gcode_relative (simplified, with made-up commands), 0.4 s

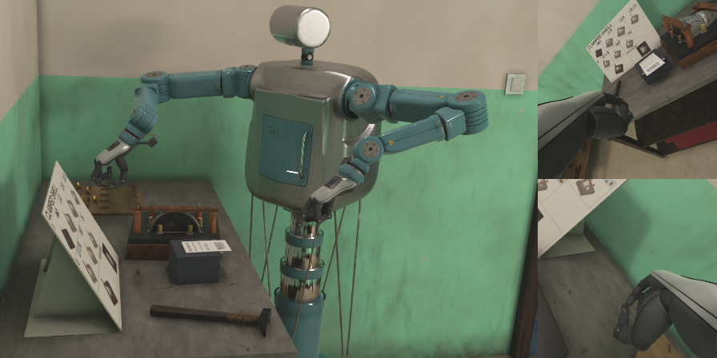R 552 -291 971, 0 0 -100, 94 -33 0, 8, tips 18 31 107, 18 62 108, 6 44 64. L 379 359 988, 0 0 -100, -95 30 0, 0, tips 33 -78 95, 29 -110 121, 5 -40 64. Base. Camera 1661 1331 1535, -72 -65 -26, -68 73 6

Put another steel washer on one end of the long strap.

T1 G91 G1 X22.1 Y85.4 Z19.3 A0.1 B-0.1 C13.6 S0.0
